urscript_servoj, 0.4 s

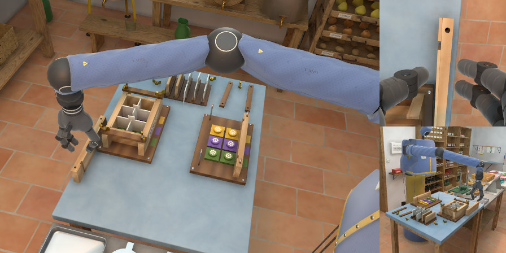R joints 95 -5 -118 37 -75 25 120, 1013 49 104, 0 1 -100, 97 25 0, 34, tips 0 -29 176, 15 27 178, -15 27 178. Torso joints 767. Base. Camera 413 602 1108, 24 -62 -75, -89 -45 9
servoj([1.6497, -0.0849, -2.0590, 0.6471, -1.3116, 0.4384, 2.0945])
rq_move(198)
set_thumb([0.000, -0.029, 0.176])
set_index([0.015, 0.027, 0.178])
set_middle([-0.015, 0.027, 0.178])
set_torso([0.767])
set_base([0.000, 0.000, 0.0000])

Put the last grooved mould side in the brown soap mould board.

servoj([1.6282, -0.0460, -2.0672, 0.6364, -1.2953, 0.4317, 2.0527])
set_middle([-0.015, 0.028, 0.178])
